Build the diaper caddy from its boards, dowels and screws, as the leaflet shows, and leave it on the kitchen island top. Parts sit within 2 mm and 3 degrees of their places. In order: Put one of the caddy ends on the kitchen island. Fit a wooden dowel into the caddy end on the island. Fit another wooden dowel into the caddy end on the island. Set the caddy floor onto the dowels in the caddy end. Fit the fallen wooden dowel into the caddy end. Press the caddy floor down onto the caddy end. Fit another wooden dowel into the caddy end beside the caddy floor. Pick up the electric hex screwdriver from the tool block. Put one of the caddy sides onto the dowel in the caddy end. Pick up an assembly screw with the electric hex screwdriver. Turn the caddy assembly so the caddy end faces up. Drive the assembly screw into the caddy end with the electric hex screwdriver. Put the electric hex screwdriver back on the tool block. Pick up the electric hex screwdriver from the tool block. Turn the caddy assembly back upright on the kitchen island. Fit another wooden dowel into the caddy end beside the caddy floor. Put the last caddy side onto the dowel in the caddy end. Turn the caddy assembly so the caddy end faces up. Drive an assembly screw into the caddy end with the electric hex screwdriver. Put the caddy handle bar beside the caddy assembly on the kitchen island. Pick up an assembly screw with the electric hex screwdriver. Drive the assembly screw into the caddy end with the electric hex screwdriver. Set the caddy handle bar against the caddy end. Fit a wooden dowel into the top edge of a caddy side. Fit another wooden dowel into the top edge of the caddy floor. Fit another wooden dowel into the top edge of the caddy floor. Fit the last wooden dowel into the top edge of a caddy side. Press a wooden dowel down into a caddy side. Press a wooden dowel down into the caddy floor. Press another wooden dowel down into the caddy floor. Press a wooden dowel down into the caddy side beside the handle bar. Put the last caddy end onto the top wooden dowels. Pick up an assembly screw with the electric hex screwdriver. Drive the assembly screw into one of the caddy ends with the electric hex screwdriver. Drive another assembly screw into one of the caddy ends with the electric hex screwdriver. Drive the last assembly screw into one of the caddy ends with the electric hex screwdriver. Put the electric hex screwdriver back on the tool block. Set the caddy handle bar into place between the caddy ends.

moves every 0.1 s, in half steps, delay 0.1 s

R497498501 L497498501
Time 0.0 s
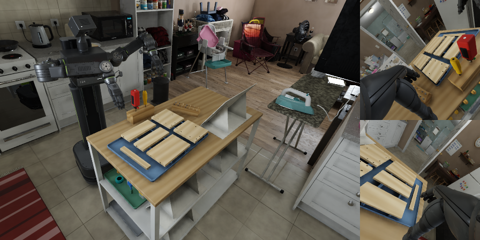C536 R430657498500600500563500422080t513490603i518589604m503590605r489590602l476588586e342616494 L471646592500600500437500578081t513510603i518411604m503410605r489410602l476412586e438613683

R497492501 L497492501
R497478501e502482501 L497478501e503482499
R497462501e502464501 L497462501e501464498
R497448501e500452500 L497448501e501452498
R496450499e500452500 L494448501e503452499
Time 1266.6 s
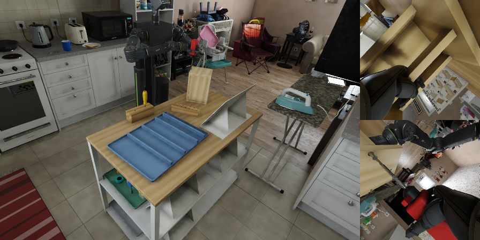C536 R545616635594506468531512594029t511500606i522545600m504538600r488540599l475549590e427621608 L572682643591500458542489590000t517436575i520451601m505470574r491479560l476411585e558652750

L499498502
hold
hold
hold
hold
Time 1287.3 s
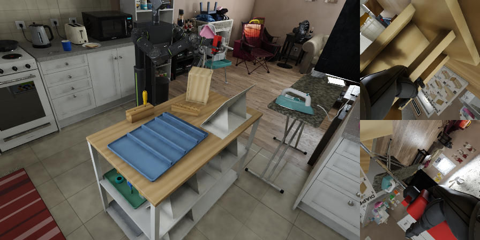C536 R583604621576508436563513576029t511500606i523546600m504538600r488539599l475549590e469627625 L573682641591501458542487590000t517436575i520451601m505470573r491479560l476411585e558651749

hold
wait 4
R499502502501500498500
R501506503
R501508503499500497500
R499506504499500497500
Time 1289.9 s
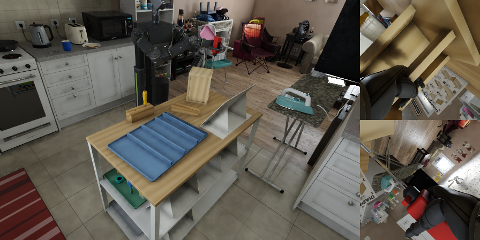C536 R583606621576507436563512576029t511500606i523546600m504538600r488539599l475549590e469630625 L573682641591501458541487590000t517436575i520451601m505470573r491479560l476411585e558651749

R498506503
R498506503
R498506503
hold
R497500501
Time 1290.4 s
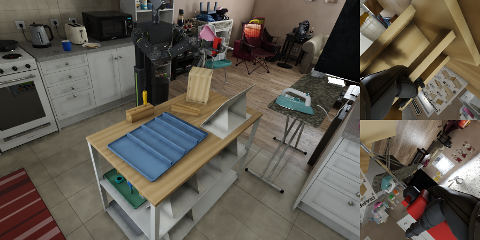C536 R584608622576507436563512576029t511500606i523546600m504538600r488539599l475549590e469631626 L573682641591501458541487590000t517436575i520451601m505470573r491479560l476411585e558651749

hold
hold
R496504502
R498508503
R498512503
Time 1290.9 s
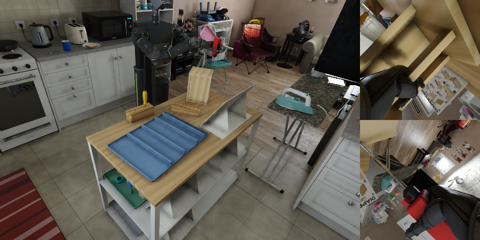C536 R583608622576507436563512576029t511500606i523546600m504538600r488539599l475549590e469631626 L573682641591501458541487590000t517436575i520451601m505470573r491479560l476411585e558651749

R499510502
R497508501
R497504501
hold
hold
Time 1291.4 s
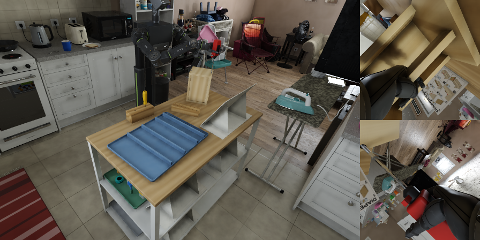C536 R583611621576507436563512576029t511500606i523546600m504538600r488539599l475549590e468632626 L573682641591501458541487590000t517436575i520451601m505470573r491479560l476411585e558651749

hold
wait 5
R498500503
R498502503
R498506503
R497510501498500499500
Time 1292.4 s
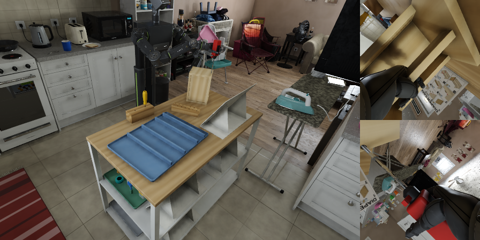C536 R583611622576507436563512576029t511500606i523546600m504538600r488539599l475549590e468633626 L573682641591501459541487590000t517436575i520451601m505470573r491479560l476411585e558651749

R497514501
R498516499498500499500 L496500502496500499500
R500518500498500499500
R501520498
R501520498 L496500502496500499500
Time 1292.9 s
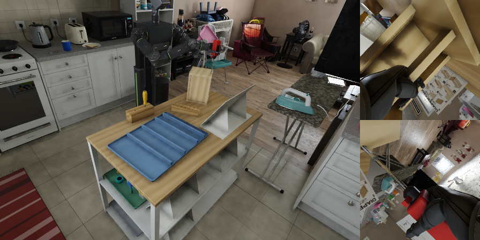C536 R583611622577506436563512577029t510500606i523546600m504538600r488539599l475549590e468633626 L573682641591501459541487590000t517436575i520451601m505470573r491479560l476411585e557651748

R501522498
hold
R499522497 L496500502494500501500
R499522497
R499522497
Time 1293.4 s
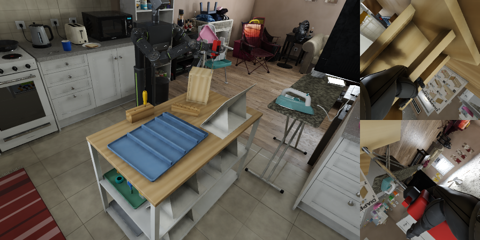C536 R583612622577506437562512577029t509500606i523546600m504538600r488540599l475549590e468633626 L573682641591501460540487591000t517436575i520451601m505470573r491479560l476411585e557652748

R501522498 L496500502496500499500
R501522498
R501522498
R501522498
R501522498
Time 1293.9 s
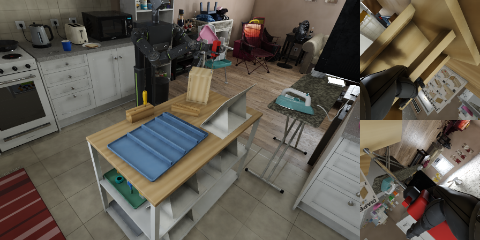C536 R583613622577506437562512577029t509500606i523546600m504538600r488540599l475549590e468633626 L573682641592500460540487591000t517436575i520451601m505470573r491479560l476411585e557652748

R501522496 L498500503497498501500
R501522496
hold
R501520498
hold
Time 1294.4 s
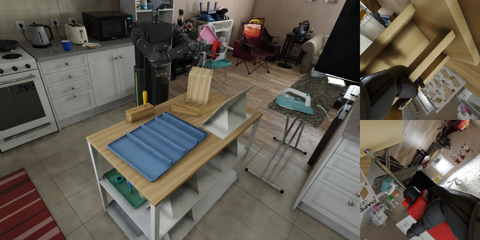C536 R583614622578506437562512578029t509500606i523546600m504538600r488540599l475549590e467634626 L573682641592501461539487591000t517436575i520451601m505470573r491479560l476411585e557652748

hold
hold
R501516498500506500500
hold
hold
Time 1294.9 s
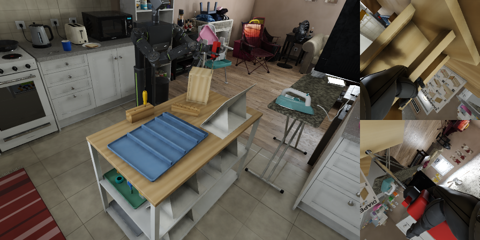C536 R583614622577507437562512578029t510500606i523546600m504538600r488540599l475549590e467634626 L573682641592501461539487591000t517436575i520451601m505470573r491479560l476411585e557652748

R498512499500504500500
R498510499
hold
hold
hold
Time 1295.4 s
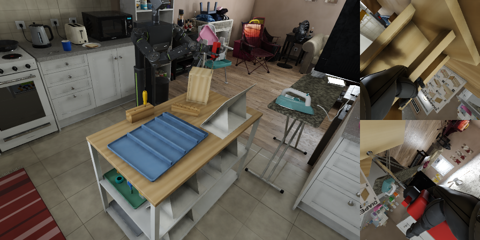C536 R583615622578507437562512578029t510500606i523546600m504538600r488540599l475549590e467634625 L573682641592501461539487591000t517436575i520451601m505470573r491479560l476411585e557652748

hold
hold
hold
hold
hold
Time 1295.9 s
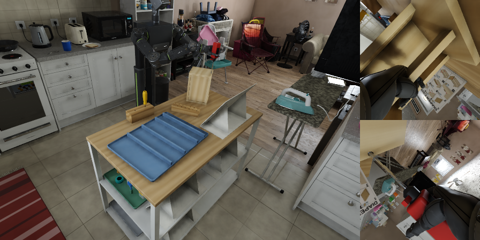C536 R583616622578507438561512578029t510500606i523546600m504538600r488540599l475549590e467634625 L573682641592501460539487591000t517436575i520451601m505470573r491479560l476411585e557652749

hold
hold
hold
hold
hold
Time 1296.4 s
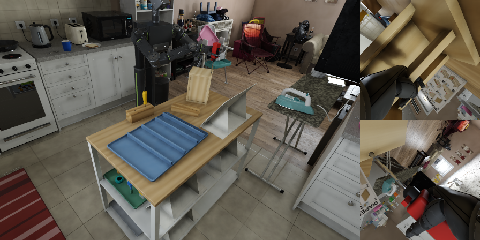C536 R583616622578507438561512578029t511500606i523546600m504538600r488540599l475549590e467635625 L573682641592501460539487591000t517436575i520451601m505470573r491479560l476411585e557652749

hold
hold
hold
hold
hold
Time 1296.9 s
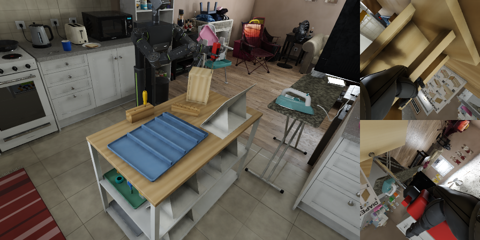C536 R583616622578507438561512578029t511500606i523546600m504538600r488540599l475549590e467635625 L573682641592501460540487591000t517436575i520451601m505470573r491479560l476411585e557652749

hold
hold
R499502502
R499506502 L496500502496498499500
R499510502499504497500
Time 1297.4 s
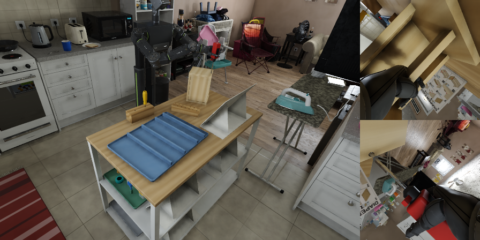C536 R583616622577507437562512577029t511500606i523546600m504538600r488540599l475549590e467635626 L573682642592501460540487591000t517436575i520451601m505470573r491479560l476411585e557652749

R500514500
R500516500499504497500 L496500502494498501500
R501520498499504497500
R501522498
R502524497499504497500 L496500502496498499500
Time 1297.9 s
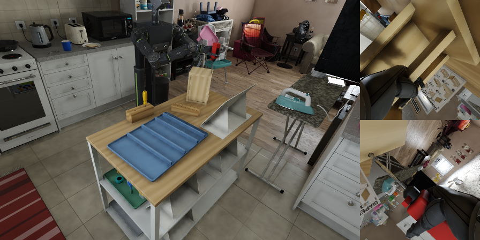C536 R583616622578506437562512578029t509500606i523546600m504538600r488540599l475550590e467635626 L573682642592500461539487591000t517436575i520451601m505470573r491479560l476411585e557652748

R502524497
hold
R502524497 L496500502496498502500
R502524497
R502526497
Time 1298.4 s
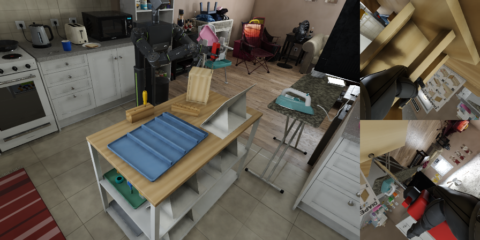C536 R583617622578506438561512578029t508500606i523546600m504538600r488540599l475550590e466635625 L573682642593500462538487592000t517436575i520451601m505470573r491479560l476411585e557652748

hold
L498500503496498499500
R502524497
R502524497
R502524497
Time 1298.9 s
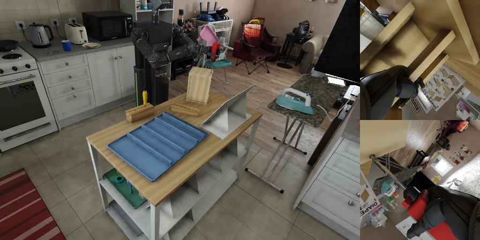C536 R583617622578506438561512578029t508500606i523546600m504538600r488540599l475550590e466635625 L573682642593500463537487592000t517436575i520451601m505470573r491479560l476411585e557652748

R502524497 L498500503494498501500
R502524497
R502524497
R502524497 L498500503496498502500
R502524497
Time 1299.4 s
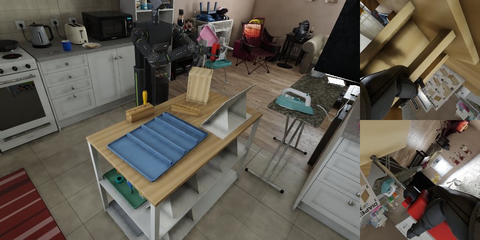C536 R583618622579506438561511579029t509500606i523546600m504538600r488540599l475550590e466636625 L573682642593500463536487592000t517436575i520451601m505470573r491479561l476411585e557652748

R502524497
R504524498 L498500503496498499500
R504524498
hold
R502524497 L498500503494498501500
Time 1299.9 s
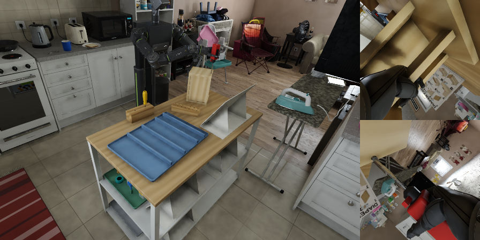C536 R583618622579506439561511579029t509500606i523546600m504538600r488540599l475550590e466636625 L573682642593500464536487592000t517436575i520451601m505470573r491479561l476411585e557653748

R502524497
hold
hold
hold
R502522497
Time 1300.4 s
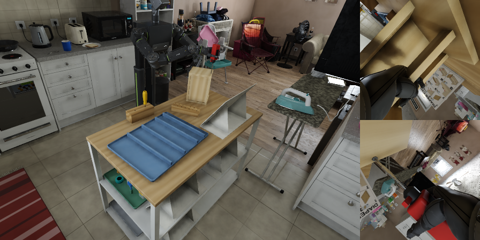C536 R583619622579506439560511579029t509500606i523546600m504538600r488540599l475550590e466636625 L573682642593500464535487593000t517436575i520451601m505470573r491479561l476411585e556653748

hold
hold
hold
hold
hold
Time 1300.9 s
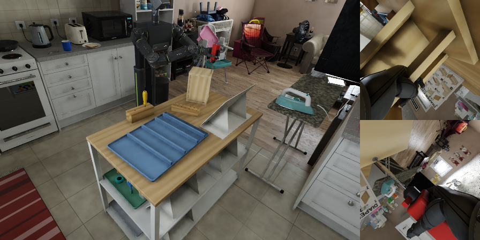C536 R583619622579507439560512579029t509501606i523546600m504539600r488540599l475550590e466636625 L573682642593500464536487593000t517436575i520451601m505470573r491479561l476411585e557653748

hold
hold
hold
hold
L497500501
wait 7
R503516499498504499500 L499500502
R503512499500498500500 L501500503496502502500
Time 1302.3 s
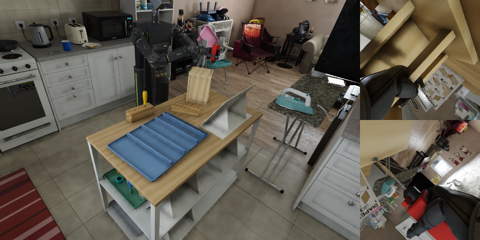C536 R583619622579507439560512579029t509501606i523546600m504539600r488540599l475550590e465635625 L573682642593500464536487592000t517436575i520451601m505470573r491479561l476411585e557653748

R503508499500496500500
R503502499500496500500 L503500502494504501500
R502494501500498500500
R502484501 L502500504
R499472502
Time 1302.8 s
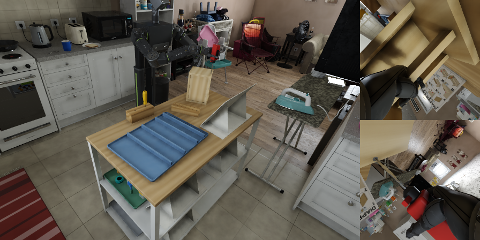C536 R583619622582508443556512582029t511500606i523546600m504538600r488539599l475549590e465633623 L573682642592501461538488591000t517436575i520451601m505470573r491479561l476411585e557652749

R498464503
R498472503
hold
hold
hold
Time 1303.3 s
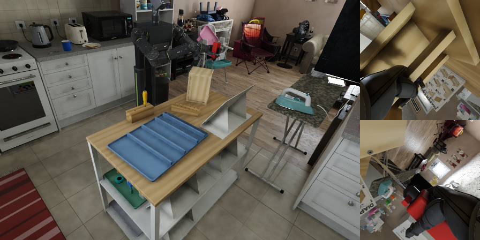C536 R584614622582508443556512582029t511500606i523546600m504538600r488539599l475549590e466631623 L573682642592501462538488592000t517436575i520451601m505470573r491479561l476411585e557652749

R499498504
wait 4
R498498506
R500498507
hold
hold
hold
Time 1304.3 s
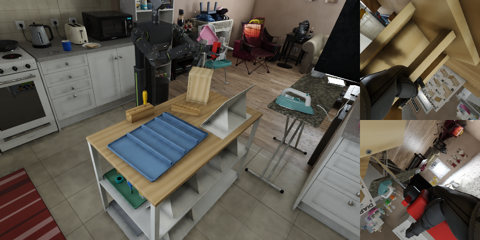C536 R584614623582507443556512582029t511500606i523546600m504538600r488539599l475549590e466631623 L573682642592501462538488592000t517436575i520451601m505470573r491479561l476411585e557652749

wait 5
R498474503
R494452498500502500500
R469448474503508492500
R441468445506514487500
R415494422505518482500
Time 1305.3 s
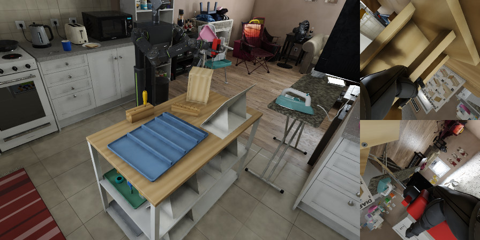C536 R580608619580505440560509580029t511500606i523546600m504538600r488539599l475549590e463629621 L573682642592501462538488592000t517436575i520451601m505470573r491479561l476411585e557652749

R402512413504518481500
R396524416501518481500e405566483
R394526422498518482500e400564489
R389530428497516483500
R387530431496516485500
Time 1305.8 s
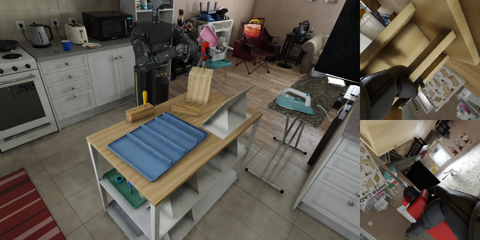C536 R558612601571495430570499572029t511500606i523546600m504538600r488539599l475549590e443642617 L573682642592501462538488592000t517436575i520451601m505470573r491479561l476411585e557652749

R385532435495514487500
R385532435494512488500
R383532436492510490500
R383530436493510493500
R385530435493510495500
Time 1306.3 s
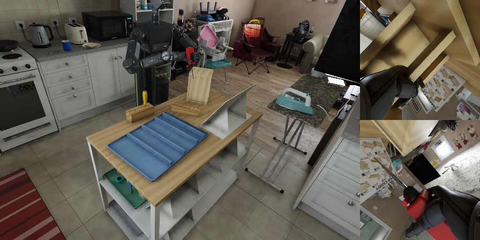C536 R532618586565486425575496566029t511500606i523546600m504538600r488539599l475549590e417646617 L573682642592501462538488592000t517436575i520451601m505470573r491479561l476411585e557652749

R386528433494508498500
R385526430496508499500
R386522429494508501500
R388520427496506502500
R386516426497506505500
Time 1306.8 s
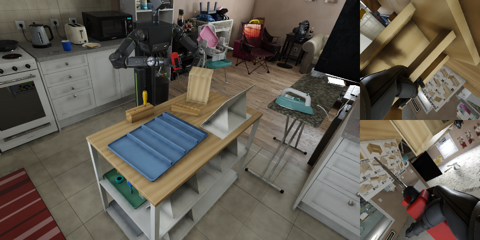C536 R508624571561483422579497562029t511500606i523546600m504538600r488539599l475549590e394635618 L573682642592501461538488592000t517436575i520451601m505470573r491479561l476411585e557652749

R386514426498506506500
R383512426499506509500
R382510428502504511500
R381508430503504514500
R381510432505506518500
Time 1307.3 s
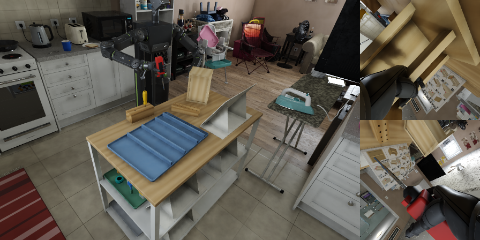C536 R483627555559486421580502560029t511500606i523546600m504538600r488539599l475549590e380617620 L573682642592501461538488592000t517436575i520451601m505470573r491479561l476411585e557652749

R380512434506506519500
R380518439510506521500
R379524443513508524500
R385540452515510525500
R396558460516510523500
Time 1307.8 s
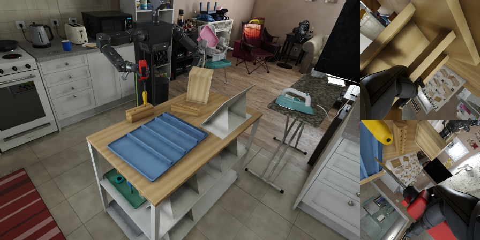C536 R458633541557500418582510556029t511500606i523546600m504538600r488539599l475549590e375606624 L573682642592501461538488592000t517436575i520451601m505470573r491479561l476411585e557652749

R429586475
R462608491506504509500
R487612501
R498598503
R499570504
